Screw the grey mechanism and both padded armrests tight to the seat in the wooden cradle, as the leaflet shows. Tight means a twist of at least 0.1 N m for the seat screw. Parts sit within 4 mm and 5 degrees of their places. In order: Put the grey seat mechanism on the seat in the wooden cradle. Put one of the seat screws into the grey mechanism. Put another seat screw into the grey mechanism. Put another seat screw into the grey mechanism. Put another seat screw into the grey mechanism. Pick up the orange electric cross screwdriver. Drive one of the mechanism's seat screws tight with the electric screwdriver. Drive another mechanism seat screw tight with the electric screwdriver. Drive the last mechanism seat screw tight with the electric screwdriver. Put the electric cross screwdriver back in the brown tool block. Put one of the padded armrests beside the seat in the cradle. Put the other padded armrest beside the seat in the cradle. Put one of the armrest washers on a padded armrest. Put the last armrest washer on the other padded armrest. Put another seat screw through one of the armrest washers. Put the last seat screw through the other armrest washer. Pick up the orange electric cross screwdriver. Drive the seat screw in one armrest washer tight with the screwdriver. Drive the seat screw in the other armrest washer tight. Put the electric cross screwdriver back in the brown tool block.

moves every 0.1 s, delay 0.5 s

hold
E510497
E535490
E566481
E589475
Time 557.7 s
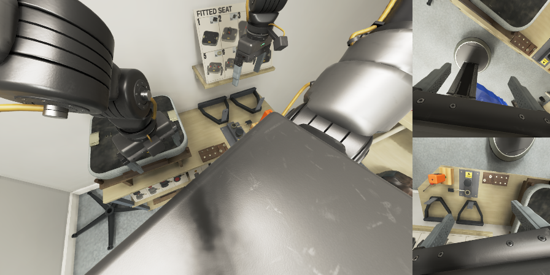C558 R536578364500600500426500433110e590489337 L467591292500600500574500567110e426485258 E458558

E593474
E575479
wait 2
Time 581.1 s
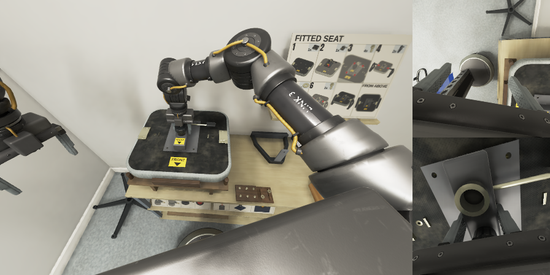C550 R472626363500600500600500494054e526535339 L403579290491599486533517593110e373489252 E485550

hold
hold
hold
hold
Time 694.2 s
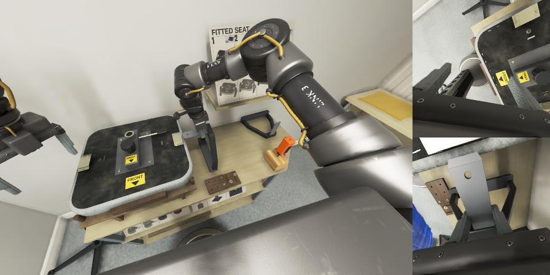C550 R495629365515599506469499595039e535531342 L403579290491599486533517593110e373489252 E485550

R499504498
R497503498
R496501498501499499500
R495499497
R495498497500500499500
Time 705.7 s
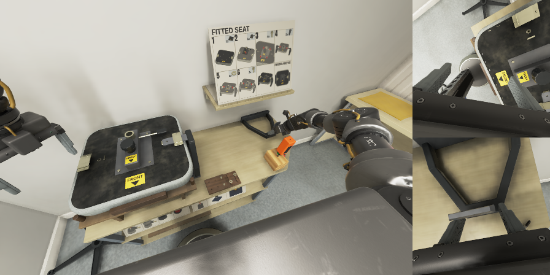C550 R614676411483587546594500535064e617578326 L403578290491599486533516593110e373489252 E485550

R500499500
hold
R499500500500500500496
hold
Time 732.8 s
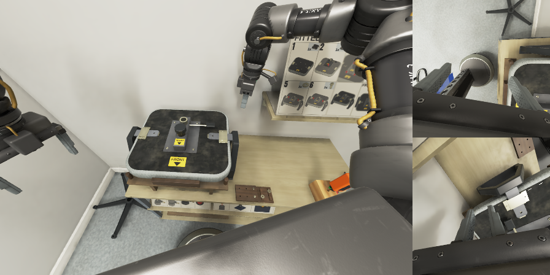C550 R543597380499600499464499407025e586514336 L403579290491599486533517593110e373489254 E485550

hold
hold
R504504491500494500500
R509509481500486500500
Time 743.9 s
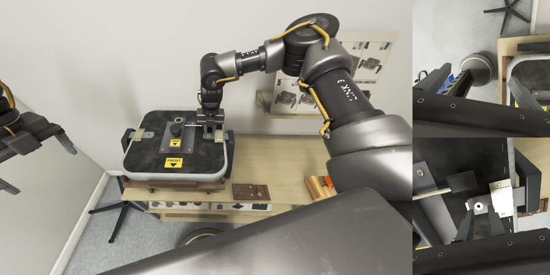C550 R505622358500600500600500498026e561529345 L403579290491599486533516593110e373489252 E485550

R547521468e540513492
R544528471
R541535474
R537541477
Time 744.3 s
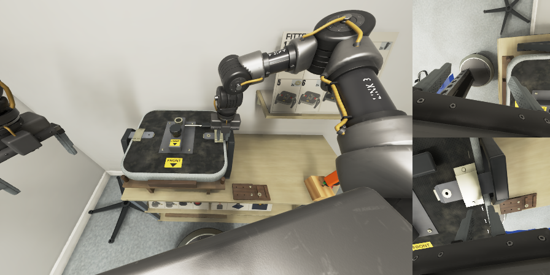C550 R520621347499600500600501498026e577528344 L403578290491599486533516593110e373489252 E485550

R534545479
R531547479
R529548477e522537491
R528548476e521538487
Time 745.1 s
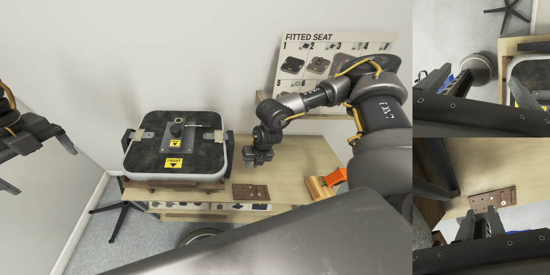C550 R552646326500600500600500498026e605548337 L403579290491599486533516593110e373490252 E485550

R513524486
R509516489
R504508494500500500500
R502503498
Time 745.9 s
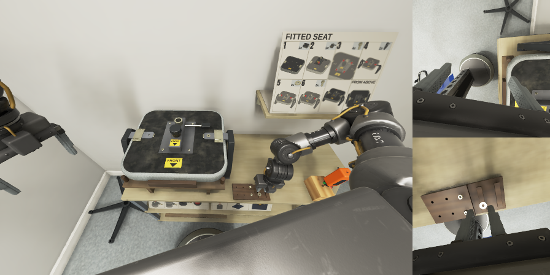C550 R569674310500600500600500498026e620572326 L403579290491599486533516593110e373489252 E485550

R500518497
R500522497
R500519499500501500500
R500514500
R499511500500500500500
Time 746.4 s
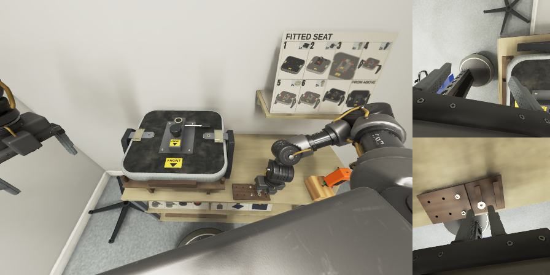C550 R569675310500600500600500498026e620573325 L403579290491599486533516593110e373489252 E485550

hold
R500502500
hold
R500500500500500500474
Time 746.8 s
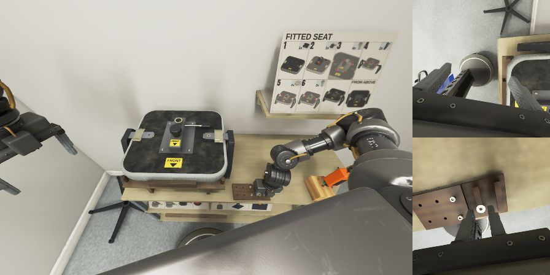C550 R569682309500600500600500498026e619578324 L403579290491599486533516593110e373489252 E485550

hold
hold
R500500500
hold
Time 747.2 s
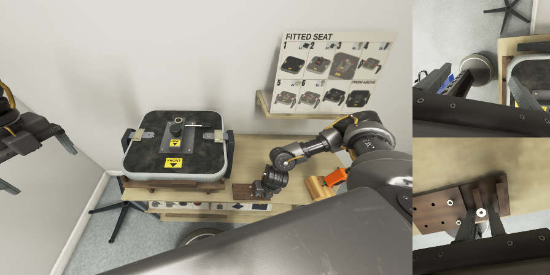C550 R569685309500600500600500498026e619579324 L403579290491599486533516593110e373489252 E485550

hold
R500492500
R500485500
R499481501
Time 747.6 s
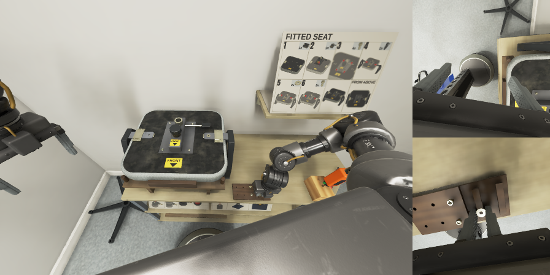C550 R569685309500600500600500498017e619580324 L403579290491599486533516593110e373489252 E485550

R497481502500501500500
R493477506e493484510
R488473509500502500500e488481515
R480466515500504500500
R473461520499505499500
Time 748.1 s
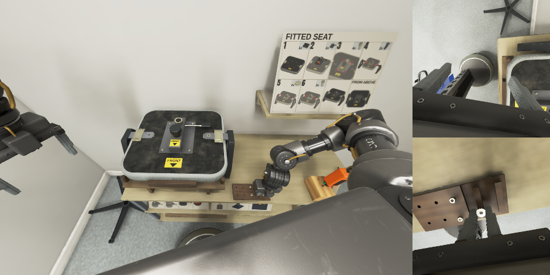C550 R569682309500600500600500498017e619578324 L403579290491599486533516593110e373489252 E485550

R468456524500506499500
R466456523500506499500
R466455521500506500500
R466454519499505500500e467460517
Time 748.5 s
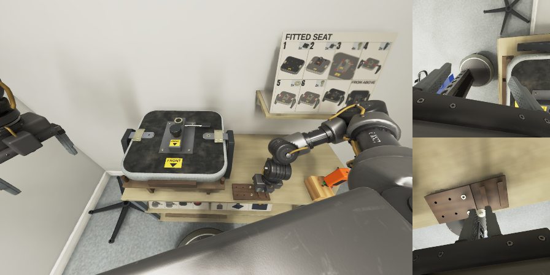C550 R566672312500600500600500496017e618572327 L403579290491599486533516593110e373489252 E485550

R468453517499505500500e471456513
R468452515500505500500
R468452514500505500500
R467452513500505500500e471453502
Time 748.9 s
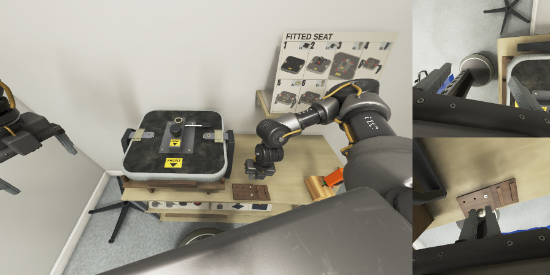C550 R554655320500600500599500488017e607561336 L403579290491599486533517593110e373489252 E485550

R466453515500505500500e470450499
R464455517500505500500e470454497
R462459519499505500500
R463464520499505500500
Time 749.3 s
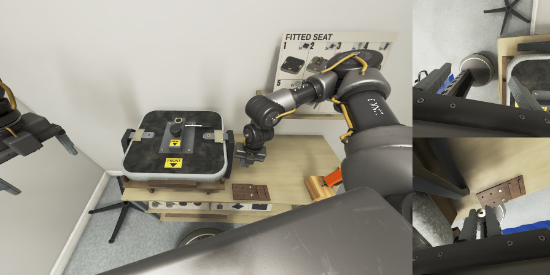C550 R541637327500600500598500481017e595545342 L403579290491599486533517593110e373490252 E485550

R466470520500505500500
R471476518501504500500
R478483513500503500500
R485488509500502500500
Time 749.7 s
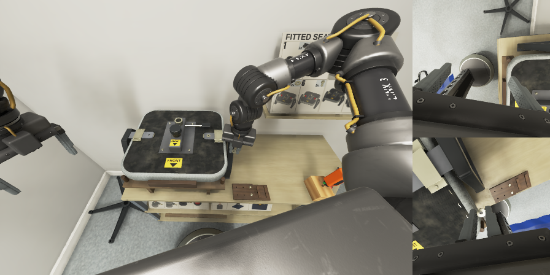C550 R527619333500600500597500474017e583526342 L403579290491599486533516593110e373489252 E485550

R492494505
hold
R500500500
hold
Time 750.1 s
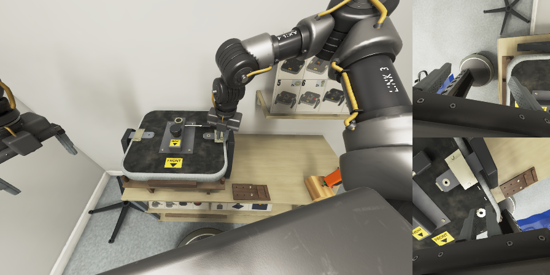C550 R515608340501600500595499468017e573518341 L403579290491599486533517593110e373489252 E485550

hold
B500500504
B500500517
B500500535
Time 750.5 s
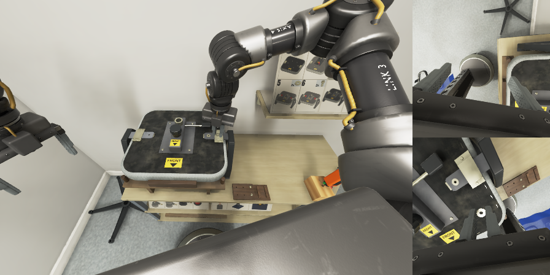C550 R512605342501600500594499467017e569516341 L403579290491599486533516593110e373489252 E485550

R498499499 L498500498 B500500552
R496499499 B500500562
B500500567
B500500563
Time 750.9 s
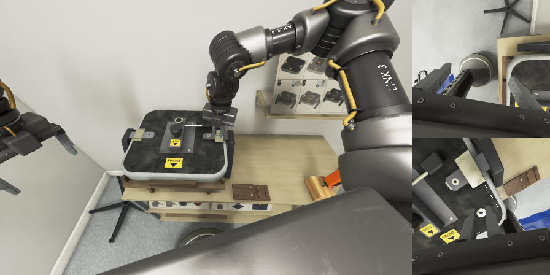C550 R512605342500600500594500467017e570516340 L403579290491599486533517593110e373489253 E485550

B500500556
B500500542
R503500500500500501500 B500500524
L502500501
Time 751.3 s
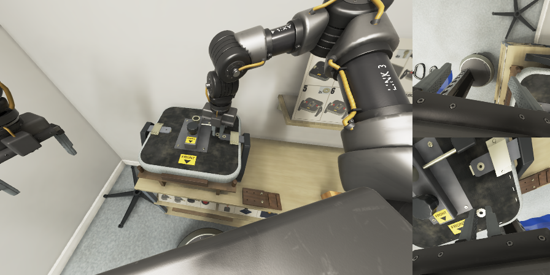C550 R511605342500600500594499467017e572516339 L402579290491599486533517593110e374489255 E485550

L502500502
R502500501
hold
hold
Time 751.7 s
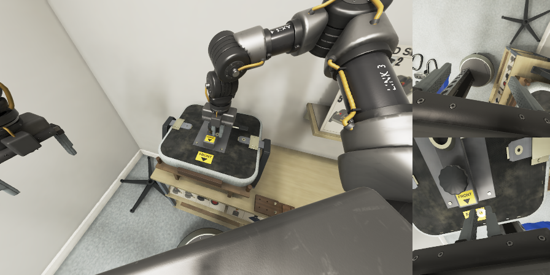C550 R511605342501600500594499467017e570516340 L402579290491599486533516593110e373490253 E485550

R499500499
hold
hold
hold
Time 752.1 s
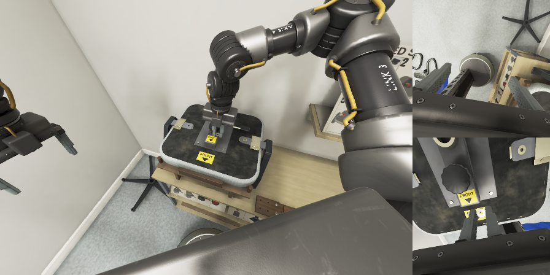C550 R512605342500600500594500467017e569516341 L403579290491599486533517593110e373489252 E485550

R492499504e490494498
R482498509e480489497
R469497516e468491497
R461497522e461498499
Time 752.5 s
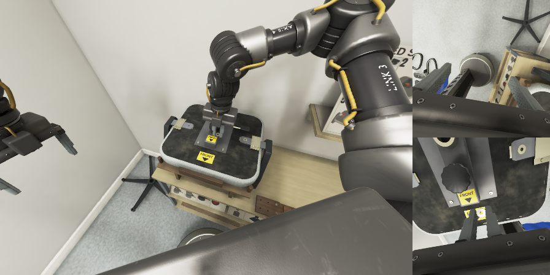C550 R512605342500600500594500467017e570517341 L403579290491599486533516593110e373490252 E485550

R457501529e456505500
R459506535e455509500
R463513539
R467518541
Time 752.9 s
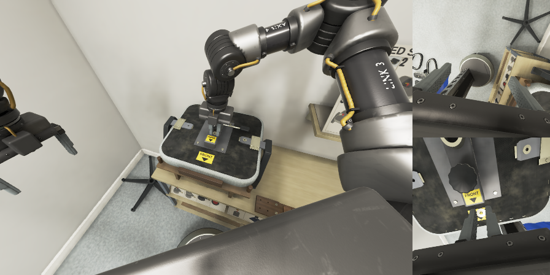C550 R507605344500600499594500467017e566515340 L402579290491599486533516593110e373490252 E485550

R472521542
R476523540
R482522533
R486520525
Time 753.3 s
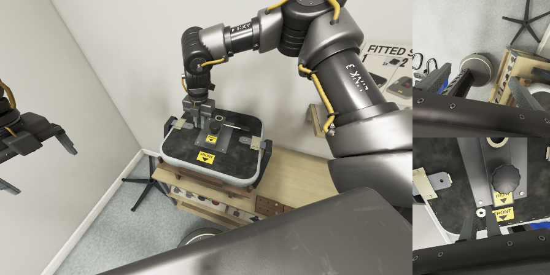C550 R492606356500600499594499467017e550516340 L403579290491599486533516593110e373490252 E485550

R492516517
R496513510
R499508504
hold
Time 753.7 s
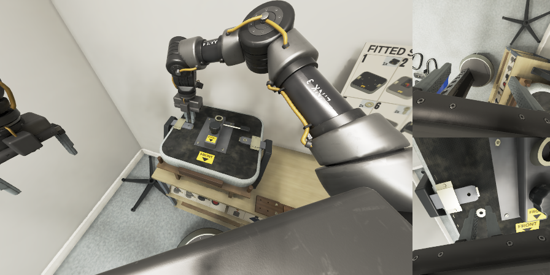C550 R481614371500600499594499467017e533524339 L403579290491599486533516593110e373490252 E485550

hold
hold
R500504499
R500508499500499499500
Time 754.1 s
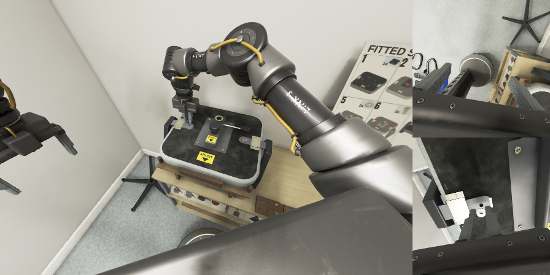C550 R477620378500600500594500467017e524532338 L403579290491599486533516593110e373490252 E485550

R501511498
R500511499
R500509500
R500506500
R501505500
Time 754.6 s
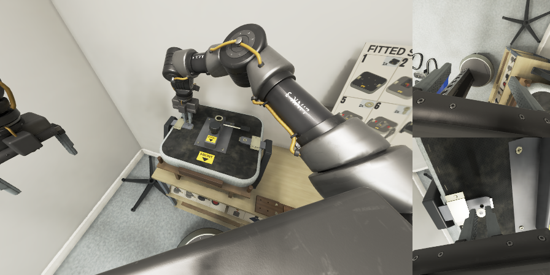C550 R477621378500600500594500467017e523533338 L403579290491599486533516593110e373490252 E485550

R501505499
R500506500
R500505500
R500503500
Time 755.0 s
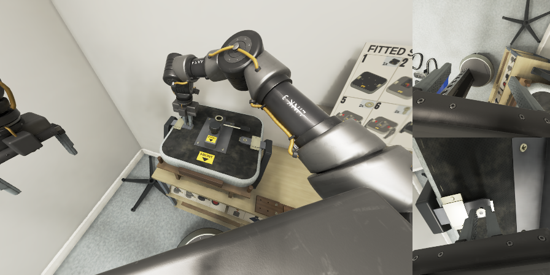C550 R477625377501600500595499468017e522536338 L403579290491599486533516593110e373490252 E485550

hold
hold
R500501500500500500510
R500501500500500500509
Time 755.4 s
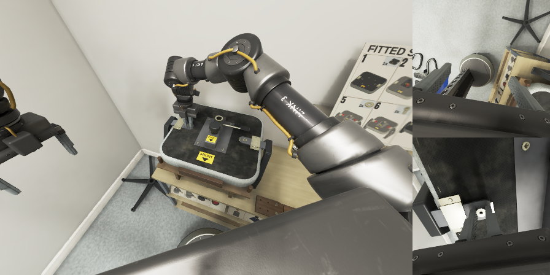C550 R477627377501600500595499468017e522537338 L403579290491599486533516593110e373490252 E485550

hold
R500500500
hold
hold
hold
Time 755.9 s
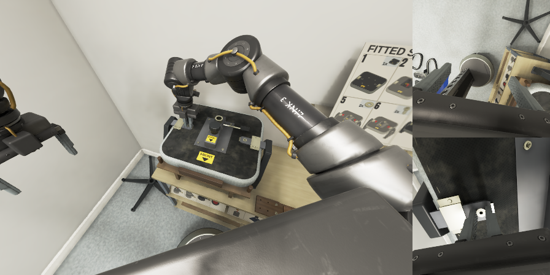C550 R477628377501600500595499468017e522538338 L403579290491599486533516593110e373490252 E485550

hold
R501501500
R502501499
R503501499
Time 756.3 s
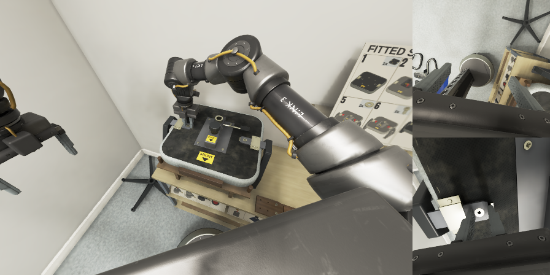C550 R477628377501600500595499468026e523538339 L403579290491599486533516593110e373490252 E485550

R504501499
hold
R503500499
hold
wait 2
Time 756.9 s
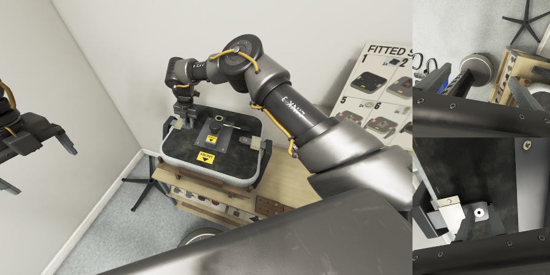C550 R478628377500600500595500468026e524538339 L403579290491599486533516593110e373490252 E485550

hold
R500500500
R499499501
R498498501
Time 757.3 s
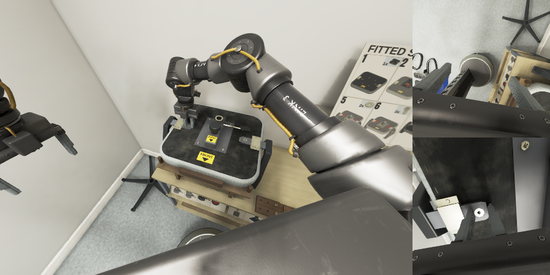C550 R478628377500600500595500468026e524537339 L403579290491599486533516593110e373490252 E485550

R497499501
R497500501
R497501501500500500494
R497501501
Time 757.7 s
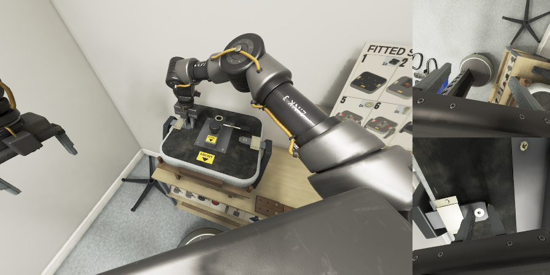C550 R478628377501600500595499468025e524537339 L403579290491599486533516593110e373490252 E485550

hold
R499501500
R498500500
hold
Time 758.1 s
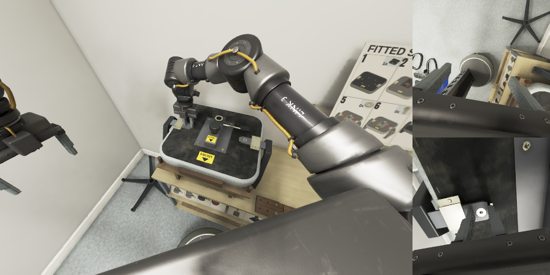C550 R477628377501600500595499468026e523537339 L403579290491599486533516593110e373490252 E485550

hold
hold
hold
hold
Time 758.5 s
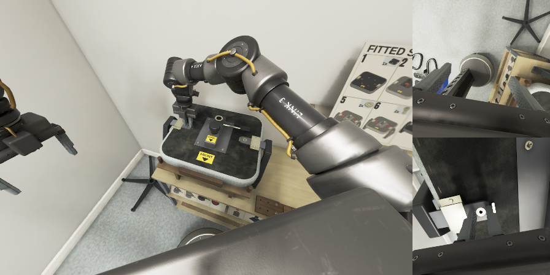C550 R477628377501600500595499468020e522538338 L403579290491599486533516593110e373490252 E485550

L503504510501500498460
L507510521502500496460
R500501501 L511517535504500493460
L514521545505500491460
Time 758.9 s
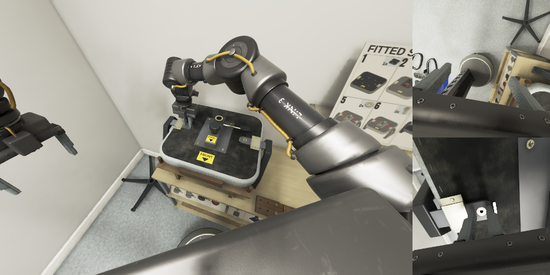C550 R476628377501600500595499468020e521538338 L403579290491599486533516593110e373490252 E485550

L516524552505499489460
L518526555506499489460e497532534
L518526555506499489461e498534533
L518526555507500489500e501531530
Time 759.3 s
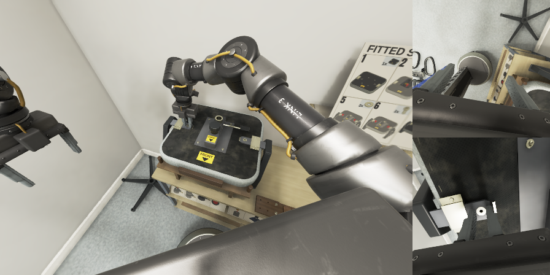C550 R476628377501600500595499468020e521538338 L404581295494599487534514593092e373491255 E485550

L517525556507500489500
L518525555507500489500
L518525555507499488500
L518525556507499488500
